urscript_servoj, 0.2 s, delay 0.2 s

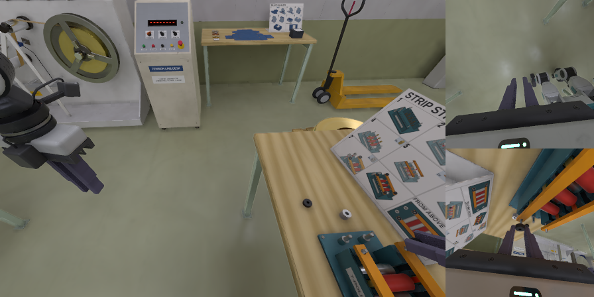R joints 65 133 -90 138 123 -30 -52, 293 -379 138, 58 36 -73, -53 85 0, 25. L joints 111 79 -99 128 101 -97 -135, 332 328 178, 0 0 -100, -7 -100 0, 18. Torso joints 347. Base. Camera 150 8 518, 70 7 -72, 10 -100 0
servoj([1.1393, 2.3179, -1.5741, 2.4157, 2.1549, -0.5314, -0.9039]) # right
rq_move(205) # right
servoj([1.9370, 1.3826, -1.7213, 2.2369, 1.7571, -1.6903, -2.3496]) # left
rq_move(219) # left
set_torso([0.347])
set_base([0.000, 0.000, 0.0000])

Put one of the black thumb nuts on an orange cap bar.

servoj([1.1349, 2.3097, -1.5784, 2.4144, 2.1482, -0.5241, -0.9027]) # right
rq_move(255) # right
set_base([0.000, 0.000, -0.0002])
